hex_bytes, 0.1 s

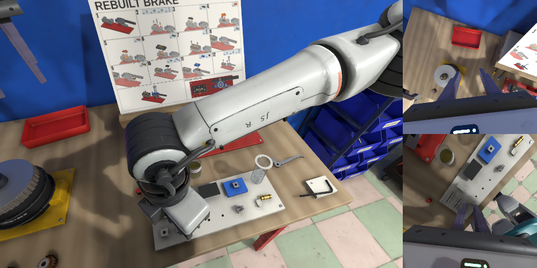R -49 422 129, 0 100 0, 73 0 -69, 22. L -341 195 307, -18 97 18, 71 0 70, 58. Base. Head 0 48. Camera 482, 0 74 67, 100 0 0

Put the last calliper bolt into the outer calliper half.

800800844800800800D318008008008008008008CB800800800800800
